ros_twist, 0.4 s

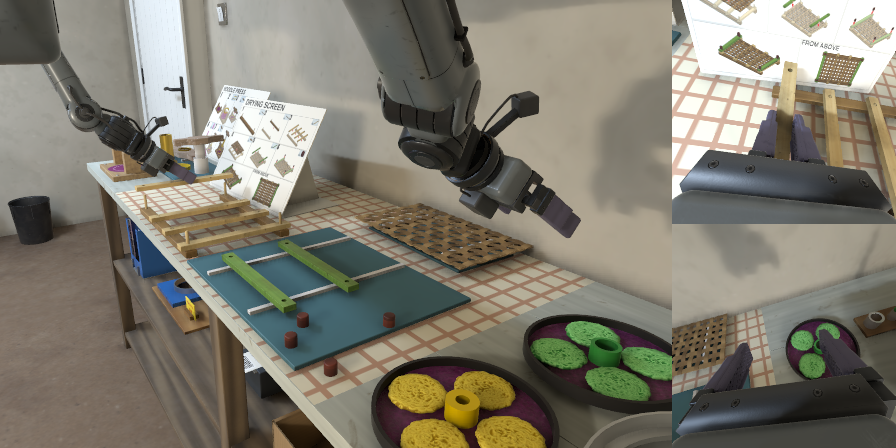R 599 -396 209, 82 -6 -57, -8 -100 0, 94. L 374 530 87, 78 4 -63, 5 -100 0, 23. Base. Camera 50 -813 418, 48 81 -33, 86 -50 0

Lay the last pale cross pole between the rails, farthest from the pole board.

right_twist: {linear: {x: 0.000, y: 0.000, z: 0.000}, angular: {x: 0.00, y: 0.00, z: 0.00}}
right_gripper: {position: 0.094}
left_twist: {linear: {x: 0.001, y: 0.012, z: -0.004}, angular: {x: 0.00, y: 0.00, z: 0.02}}
left_gripper: {position: 0.000}
cmd_vel: {linear: {x: 0.000, y: 0.000}, angular: {z: 0.000}}
